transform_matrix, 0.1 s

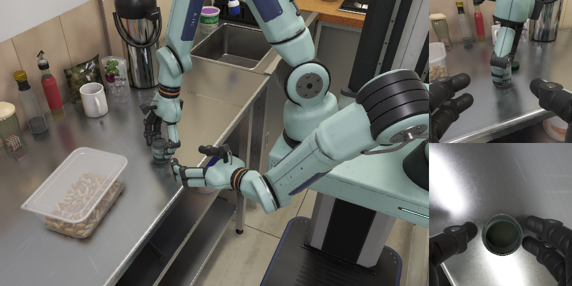R 211 -585 49, 21 -12 -97, -50 -87 0, 61, tips 0 -42 176, 15 41 178, -15 41 178. L 257 -451 89, -30 -92 -24, -95 31 0, 78, tips 0 51 177, 15 -49 178, -15 -49 178. Camera 954 -29 811, -69 -35 -63, -45 89 0
right matrix: 0.841 -0.499 0.209 0.211 -0.485 -0.866 -0.119 -0.585 0.241 -0.001 -0.971 0.049; gripper: 0.061; thumb: 0.000 -0.042 0.176; index: 0.015 0.041 0.178; middle: -0.015 0.041 0.178
left matrix: -0.075 -0.952 -0.298 0.257 -0.226 0.307 -0.924 -0.451 0.971 -0.002 -0.238 0.089; gripper: 0.078; thumb: 0.000 0.051 0.177; index: 0.015 -0.049 0.178; middle: -0.015 -0.049 0.178

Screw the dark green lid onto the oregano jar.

right matrix: 0.841 -0.499 0.209 0.211 -0.485 -0.867 -0.119 -0.585 0.241 -0.001 -0.971 0.049; gripper: 0.062; thumb: 0.000 -0.043 0.176; index: 0.015 0.042 0.178; middle: -0.015 0.042 0.178
left matrix: -0.075 -0.952 -0.298 0.257 -0.226 0.307 -0.924 -0.451 0.971 -0.002 -0.238 0.088; gripper: 0.079
